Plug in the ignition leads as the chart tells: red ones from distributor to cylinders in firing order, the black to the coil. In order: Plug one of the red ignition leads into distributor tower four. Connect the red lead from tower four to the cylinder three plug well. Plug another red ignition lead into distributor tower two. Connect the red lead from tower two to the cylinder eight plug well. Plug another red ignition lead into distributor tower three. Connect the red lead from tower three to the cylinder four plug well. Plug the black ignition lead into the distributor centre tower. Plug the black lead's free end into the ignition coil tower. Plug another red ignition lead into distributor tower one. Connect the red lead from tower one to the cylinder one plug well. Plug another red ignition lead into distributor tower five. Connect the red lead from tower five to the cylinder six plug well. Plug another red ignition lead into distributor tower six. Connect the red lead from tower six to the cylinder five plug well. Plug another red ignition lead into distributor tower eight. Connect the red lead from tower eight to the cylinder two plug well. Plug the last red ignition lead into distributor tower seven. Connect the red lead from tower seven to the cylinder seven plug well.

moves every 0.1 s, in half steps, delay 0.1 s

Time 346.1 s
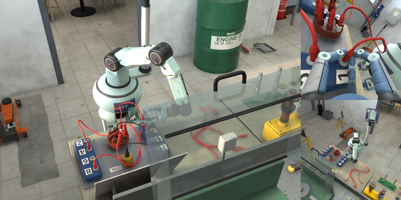C537 R482794592404526496496500600010t500481646i509506644m495507641e509700613

hold
Ri493491494
Rt500512495i494493496m503495498
Rt500505498i498497498m501498499
Rt500499500i501500500m499500500
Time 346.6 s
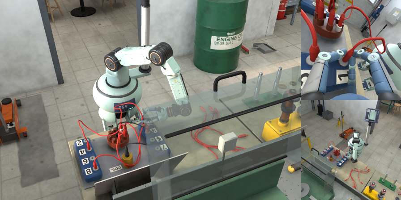C537 R482794592404526496496500600010t500481647i509506644m496507641e509700613

R500500500t500497500i502501500m497501500
R500500500500500498500t500495500i504502500m495502501
R500500500500500494500
R500498500500500492500t500498500
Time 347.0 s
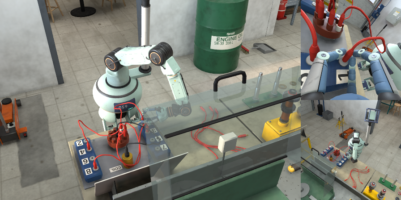C537 R482795592404527496496500600015t500477647i511507644m494508641e509700613

R500496500501500486500t500501500
R500496500501500478500
R498496500501500472500
R498496498503500468500i502501500m499501500
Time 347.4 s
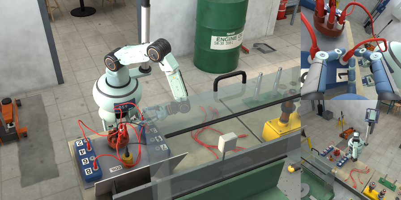C537 R482794592407537496496501600019t500476647i514508645m491509642e506694614

R498494498502500466500i503502500m498501500
R498494500502500466500
R498494500502500466500
R496496498500500464500i502501501m495501502
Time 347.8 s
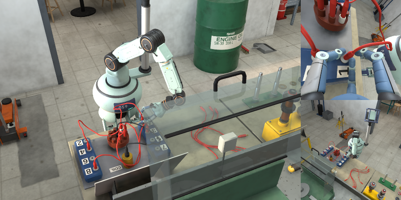C537 R482794592419559496496500600022t500477647i516510645m489510642e497681616

R496496498500500464500t500499500i503501502m493501504
R496496500502500466500i503501502m492501504
R496498500502500466500i503501501
R496498498502500466500m496501501
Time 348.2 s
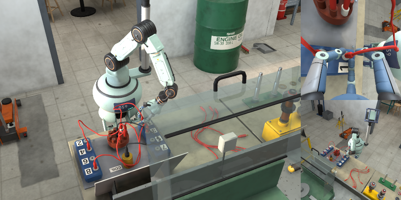C537 R482794591438578497496500600028t500476647i519511646m483511645e486670620

R496498498502500466500
R494500500502500464500
R494500500502500464500i501501501
R494500498502500466500
